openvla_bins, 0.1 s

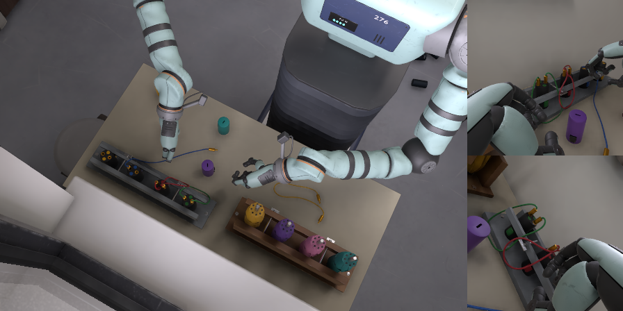R -167 -12 1272, -14 41 90, -11 90 -43, 8, tips 15 25 90, 15 54 92, 5 37 62. L 16 33 1245, -53 -27 80, 69 -69 22, 8, tips 15 -25 90, 15 -54 91, 5 -36 62. Base. Camera 1312, 2 -28 -96

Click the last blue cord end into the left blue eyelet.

134 125 132 126 141 134 25 128 128 128 128 128 128 128 128 128 128 128 128 128 128 128 27 128 128 128 128 128 128 128 128 128 128 128 128
